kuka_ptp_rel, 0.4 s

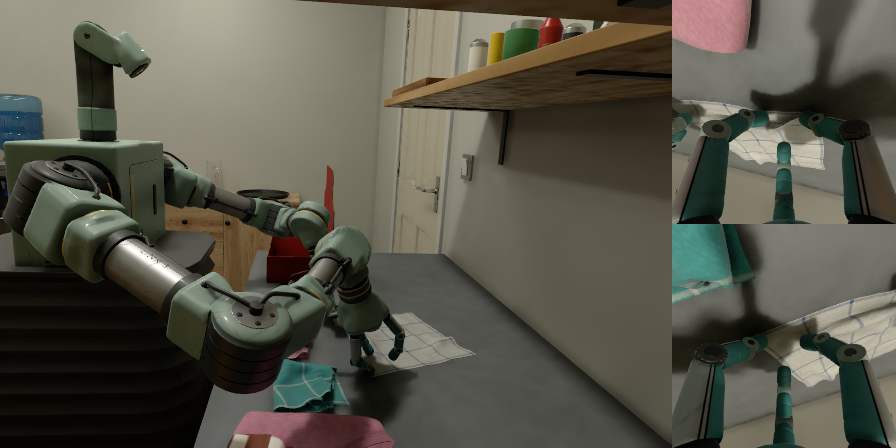R joints 65 34 -69 106 -152 98 164, 553 -108 26, 34 21 -92, 55 75 37, 43, tips 0 -30 146, 25 15 147, -25 15 147. L joints 64 31 -72 115 -161 105 168, 518 72 25, 38 -19 -91, -48 79 -37, 41, tips 0 28 147, 25 -14 147, -25 -14 147. Torso joints 302. Base. Camera 386 -898 443, 10 98 -20, 100 -9 4

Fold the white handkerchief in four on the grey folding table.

R: PTP_REL {A1 -0.11, A2 0.24, A3 0.00, A4 0.76, A5 -0.21, A6 0.30, A7 0.34}
R: GRIP(43.4)
L: PTP_REL {A1 -0.04, A2 0.04, A3 -0.15, A4 0.52, A5 -0.15, A6 0.41, A7 0.15}
L: GRIP(45.1)
L: SET_thumb({thumb_x 0.0, thumb_y 1.3, thumb_z 0.4})
